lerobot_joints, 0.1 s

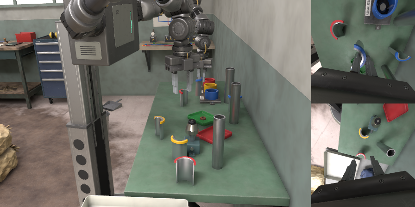R joints 120 36 -124 123 -65 12 -138, 451 -260 330, 0 0 -100, 76 65 0, 42. L joints 97 51 -122 118 -64 -8 65, 424 353 184, 0 0 -100, 100 2 0, 14. Torso joints 925. Base. Camera 657 -1190 646, -29 89 -36, 95 30 -4
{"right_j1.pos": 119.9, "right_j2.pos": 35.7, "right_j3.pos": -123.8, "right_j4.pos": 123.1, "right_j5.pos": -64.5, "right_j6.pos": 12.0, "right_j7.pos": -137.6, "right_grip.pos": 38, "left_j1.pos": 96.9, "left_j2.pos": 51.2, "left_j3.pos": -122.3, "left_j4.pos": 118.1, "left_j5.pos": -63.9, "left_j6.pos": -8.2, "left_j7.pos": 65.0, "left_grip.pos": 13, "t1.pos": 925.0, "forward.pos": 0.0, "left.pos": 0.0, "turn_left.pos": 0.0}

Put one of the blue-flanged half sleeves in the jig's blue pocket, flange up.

{"right_j1.pos": 119.4, "right_j2.pos": 35.8, "right_j3.pos": -123.8, "right_j4.pos": 123.2, "right_j5.pos": -64.5, "right_j6.pos": 11.4, "right_j7.pos": -137.5, "right_grip.pos": 38, "left_j1.pos": 97.6, "left_j2.pos": 55.8, "left_j3.pos": -122.0, "left_j4.pos": 113.5, "left_j5.pos": -64.9, "left_j6.pos": -6.0, "left_j7.pos": 76.0, "left_grip.pos": 8, "t1.pos": 928.0, "forward.pos": 0.0, "left.pos": 0.0, "turn_left.pos": 0.0}
